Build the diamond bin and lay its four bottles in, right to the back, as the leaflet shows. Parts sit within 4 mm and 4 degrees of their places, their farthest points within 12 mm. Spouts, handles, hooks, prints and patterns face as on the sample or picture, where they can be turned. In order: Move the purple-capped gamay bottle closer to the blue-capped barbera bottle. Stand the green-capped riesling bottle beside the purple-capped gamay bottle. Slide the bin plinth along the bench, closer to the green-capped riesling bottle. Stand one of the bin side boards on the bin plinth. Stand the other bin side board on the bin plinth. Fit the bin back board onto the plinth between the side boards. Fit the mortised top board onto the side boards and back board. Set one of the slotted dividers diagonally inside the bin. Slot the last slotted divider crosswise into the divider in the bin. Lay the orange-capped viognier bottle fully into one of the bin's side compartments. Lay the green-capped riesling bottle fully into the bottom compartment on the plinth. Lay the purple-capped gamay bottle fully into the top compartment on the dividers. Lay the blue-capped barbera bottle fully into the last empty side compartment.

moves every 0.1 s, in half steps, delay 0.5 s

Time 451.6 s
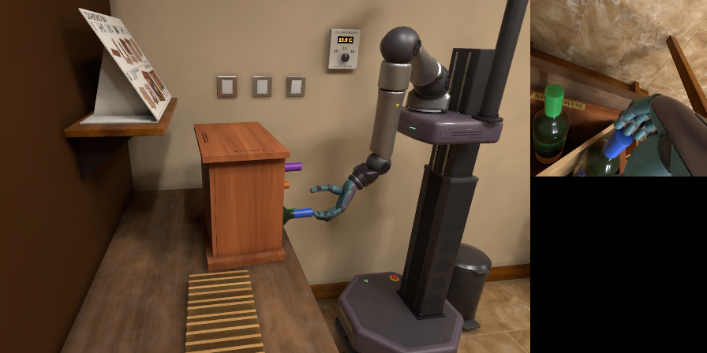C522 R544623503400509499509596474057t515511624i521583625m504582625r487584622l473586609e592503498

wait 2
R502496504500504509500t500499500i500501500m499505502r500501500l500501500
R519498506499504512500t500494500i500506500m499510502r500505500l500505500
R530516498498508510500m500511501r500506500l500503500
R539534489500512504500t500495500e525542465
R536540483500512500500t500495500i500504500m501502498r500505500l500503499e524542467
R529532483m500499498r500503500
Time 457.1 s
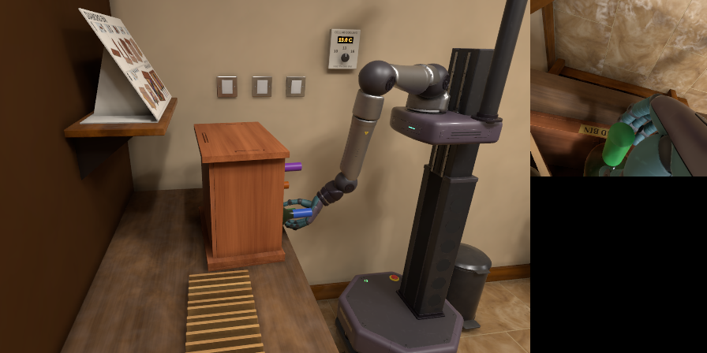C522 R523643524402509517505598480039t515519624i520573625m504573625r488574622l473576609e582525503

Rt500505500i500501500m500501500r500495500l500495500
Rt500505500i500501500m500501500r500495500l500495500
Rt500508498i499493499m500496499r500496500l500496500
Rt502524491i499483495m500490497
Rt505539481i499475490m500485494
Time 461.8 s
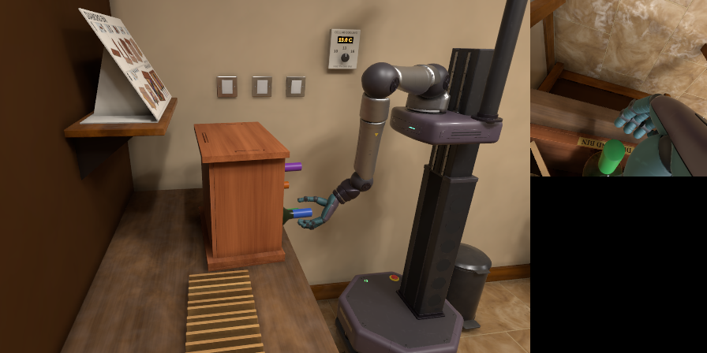C522 R539643527401508514505598480065t514507625i521587625m504587625r488587622l473589609e583526501

hold
hold
hold
hold
R500500504
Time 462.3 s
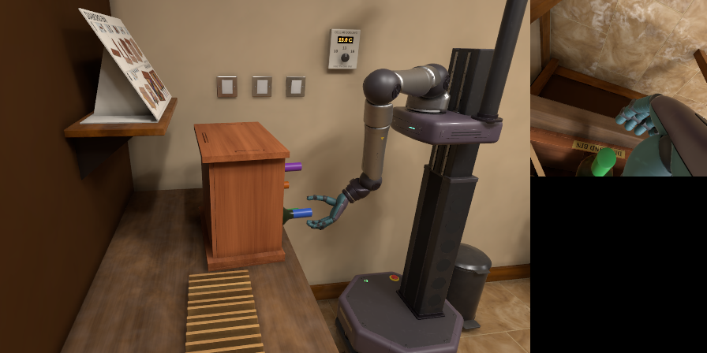C522 R546644529400505508504598479075t515502625i521592625m504592625r487592622l472593608e585530500

hold
hold
R501500502
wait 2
R519486502r500501500
R537472501t500498500i500502500m500502500r500503500l500502499
R555446497
R563426492t500495500i500505500m500505500r500505500l500504498
R560406485l500503499
R554394479t500494500i500506500m500506500r500505500l500504499
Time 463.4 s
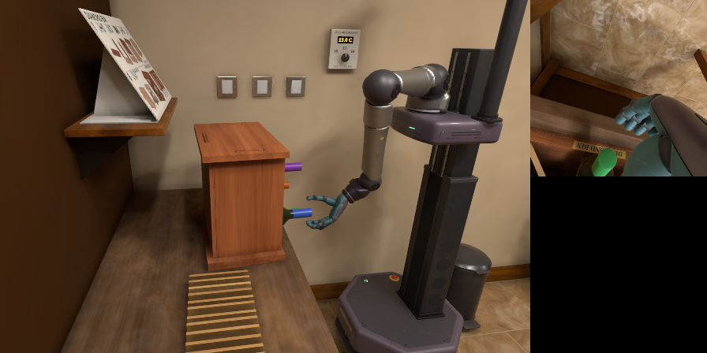C522 R545644529400505508504598479075t515502625i521592625m504592625r487592622l472593608e584530500

R543388475r500504500l500503499
R539392475t500496500i499504500m500505500r500505500l500503498
R532410479e549400499
R526432484
R515458490
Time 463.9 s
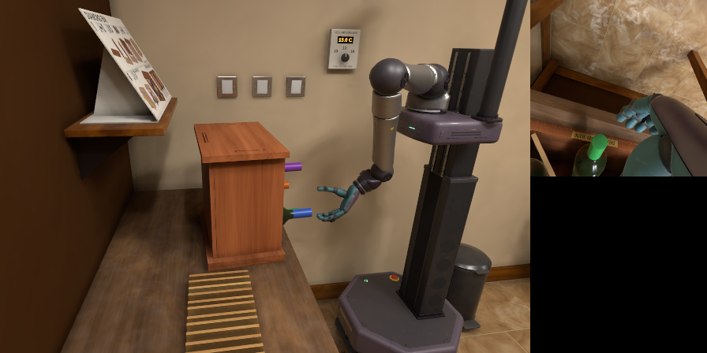C522 R555633527400506508504598479084t515497625i521596625m504596625r487597622l472597606e588521497

hold
R503494501
hold
hold
hold
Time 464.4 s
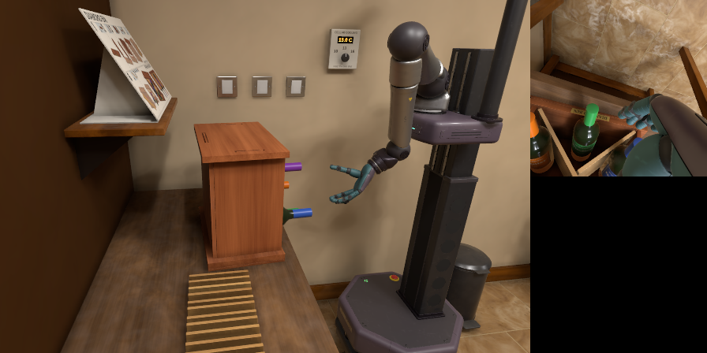C522 R563611522400506508504598479095t515492624i521602625m503602626r487603622l472601604e599497496

hold
hold
hold
hold
hold
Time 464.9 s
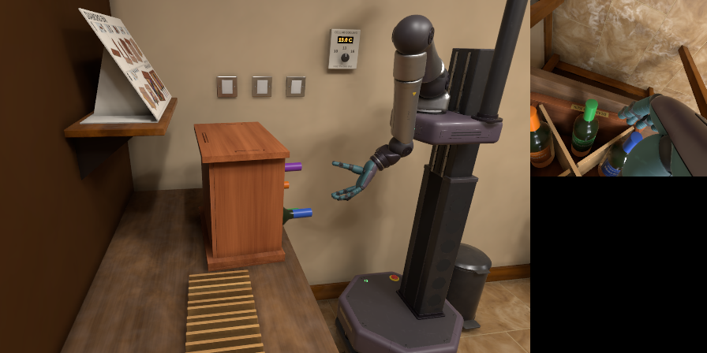C522 R564610522400505508504598479095t515492624i521602625m503602625r487603622l472602603e599496496

hold
hold
hold
hold
hold
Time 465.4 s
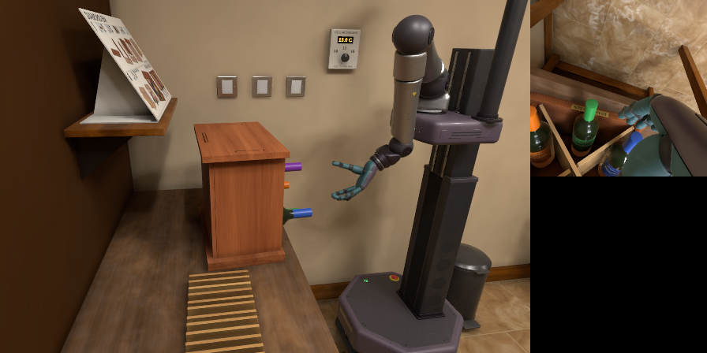C522 R564610522400505508504598479095t515492624i521602625m503602625r487603622l472602603e599496496

done
